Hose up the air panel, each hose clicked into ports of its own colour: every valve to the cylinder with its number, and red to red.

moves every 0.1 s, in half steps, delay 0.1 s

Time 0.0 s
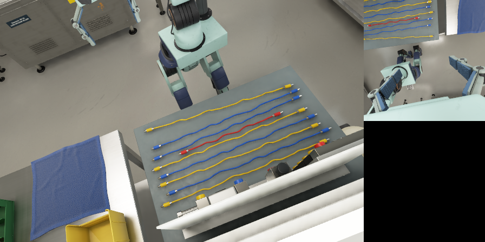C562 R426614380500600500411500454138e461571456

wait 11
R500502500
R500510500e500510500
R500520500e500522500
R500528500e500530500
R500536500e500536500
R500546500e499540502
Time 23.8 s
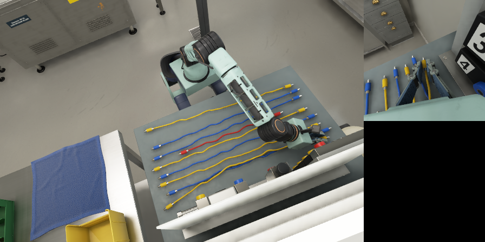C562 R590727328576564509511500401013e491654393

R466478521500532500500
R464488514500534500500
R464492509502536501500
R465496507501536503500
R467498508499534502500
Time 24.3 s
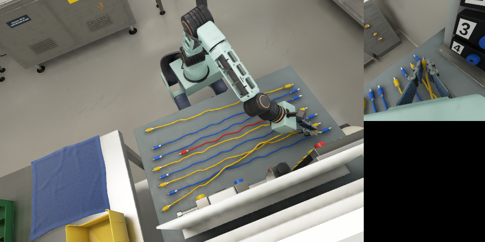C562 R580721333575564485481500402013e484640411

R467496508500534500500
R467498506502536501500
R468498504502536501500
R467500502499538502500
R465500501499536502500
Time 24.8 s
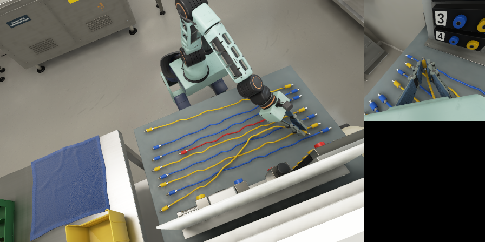C562 R571721335566565461449501414013e480634426

R468500500500534500500
R474502496502528501500
R483502495502522501500
R483504493502520501500
R483502493500520500500
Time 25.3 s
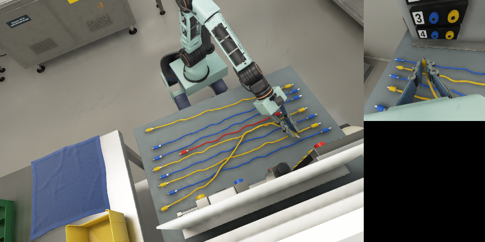C562 R563720334552565444427500432013e480632435

R485504490500520500500
R484504485500520500500
R486504481500520500500
R484502476500522500500
R484504465500526500500
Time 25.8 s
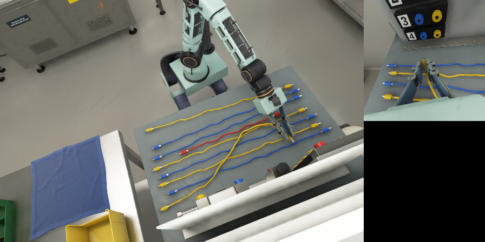C562 R559721331541565436416500446013e486633439

R488504456500526500500
R493504454499522502500
R498504458499516502500
R501502466498510499500
R503500477
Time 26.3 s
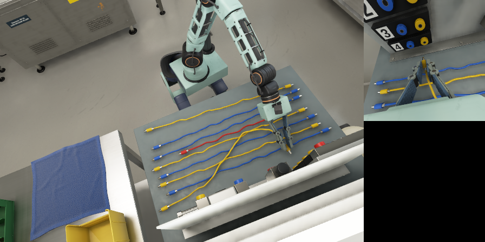C562 R557722320527565429406500465013e502637440

hold
hold
hold
hold
R497484481
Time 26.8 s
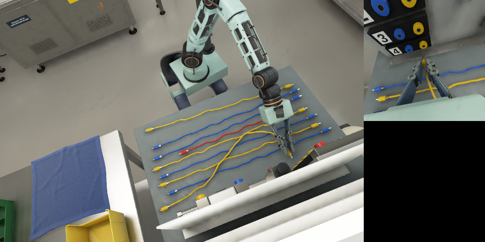C562 R557722318526564428406500466013e504638439

R494470463
R499478465
R504492474
R508500481
R506500485
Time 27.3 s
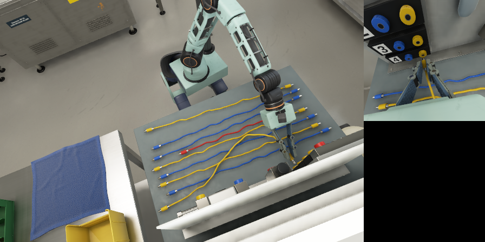C562 R557718311526565428406500466013e503638434

R505498487498500499500
R503500486
R505498483496500498500
R506498479
R507496477494500498500
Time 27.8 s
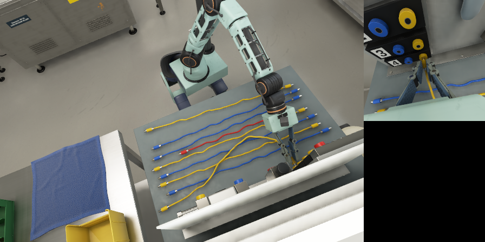C562 R558718307526564428406500466013e504640431

R507496473
R509494467493500497500
R511494463
hold
hold
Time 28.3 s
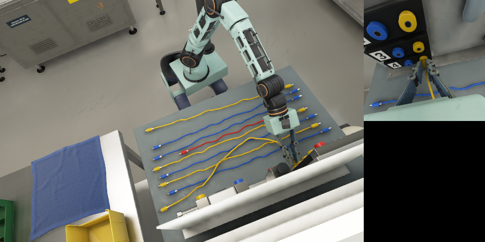C562 R559718306526564428406500466013e505640429

R505496483494502498500
R503498493496502498500
R501498498498500499500
R498500504500500500500
R498500506
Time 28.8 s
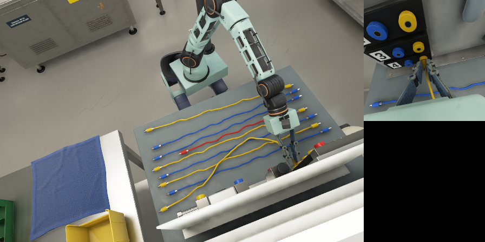C562 R559718306526564428406500466013e505640430

hold
hold
R499498502500500500500
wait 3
R500500500
hold
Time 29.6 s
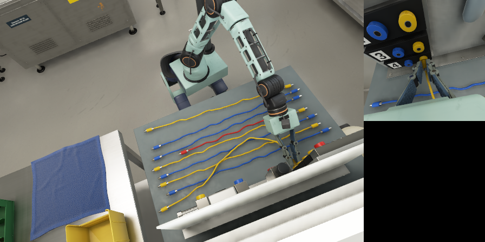C562 R559718306526564428406500466013e505640430

hold
hold
R500500500500500500511
hold
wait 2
R498498506
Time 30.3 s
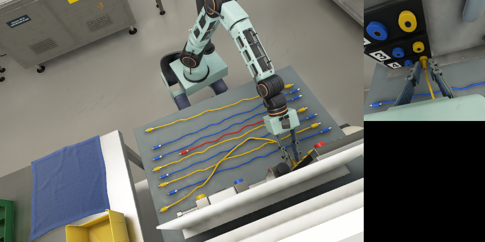C562 R559718306526564428406500466024e505640430

R493490523502500501500
R487478542
R477466557502504501500
R469458570504508502500
R466452577504510500500e432474556
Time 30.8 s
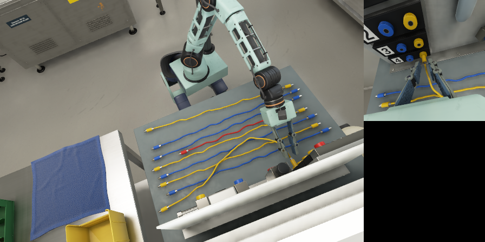C562 R556713314525565428406500467024e500637438

R463450580506512500500e395472531
R458452576506514502500
R452452569506516502500e346492454
R438454561506520502500e363506449
R420450547504524502500e392512469
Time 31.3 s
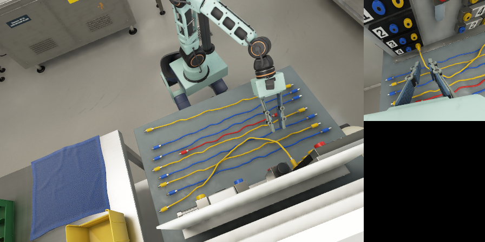C562 R546700336517569429403501477024e468631440

R409462528506528500500e422514484
R397474503508532501500e448512494
R399488483508532501500e471506501
R398498469506532500500e485502505
R401502462506530502500e493500506
